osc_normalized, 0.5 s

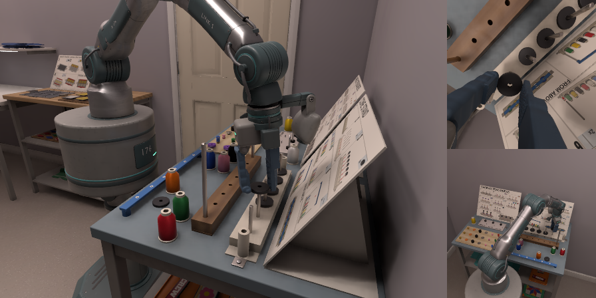R 655 -300 108, 12 6 -99, 90 42 13, 41. Base. Camera 716 -834 395, -27 89 -37, 95 30 1

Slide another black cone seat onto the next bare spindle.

[0.001, 0.001, -0.162, 0.000, 0.000, 0.000, 0.34, 0.000, 0.000, 0.000]
